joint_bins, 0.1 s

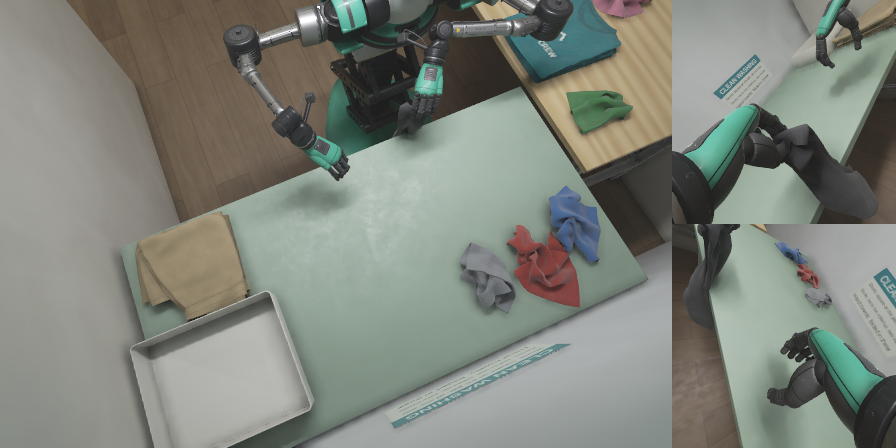R joints 99 99 -70 107 117 -72 -37, 458 -409 122, 0 0 -100, 71 70 0, 60, tips 15 9 124, 21 84 126, 4 84 125, -12 85 122, -27 87 109. L joints 111 27 -83 133 44 -75 77, 416 -108 144, 28 -22 -93, -75 56 -36, 0, tips 16 -48 120, 21 -63 126, 4 -61 125, -12 -54 122, -27 -56 109. Torso joints 134. Base. Camera 944 -578 1206, -27 10 -96, 40 92 -2

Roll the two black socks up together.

128 128 128 128 128 128 128 159 128 128 128 128 128 128 128 128 128 128 128 128 128 128 128 126 127 126 123 125 129 127 0 128 128 128 128 128 128 128 128 128 128 128 128 128 128 128 128 128 128 128
